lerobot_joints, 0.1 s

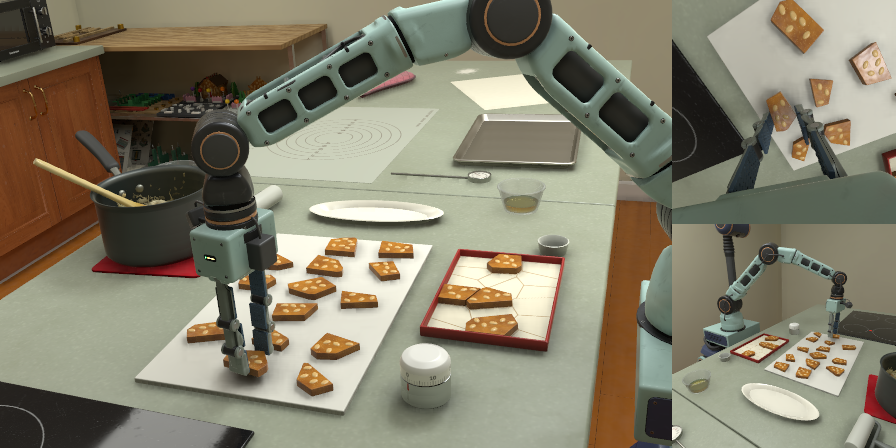R joints -14 39 13 76 -9 66 -142, 573 217 47, 0 0 -100, -18 -98 0, 40. Torso joints 321. Base. Camera 130 945 574, 36 -85 -39, -93 -36 -8
{"j1.pos": -13.8, "j2.pos": 39.2, "j3.pos": 12.7, "j4.pos": 75.8, "j5.pos": -8.5, "j6.pos": 65.8, "j7.pos": -142.2, "grip.pos": 29, "t1.pos": 321.2, "forward.pos": 0.0, "left.pos": 0.0, "turn_left.pos": 0.0}

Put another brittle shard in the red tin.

{"j1.pos": -13.7, "j2.pos": 35.3, "j3.pos": 10.9, "j4.pos": 80.8, "j5.pos": -7.3, "j6.pos": 64.4, "j7.pos": -135.0, "grip.pos": 26, "t1.pos": 321.2, "forward.pos": -0.1, "left.pos": -0.2, "turn_left.pos": 0.0}
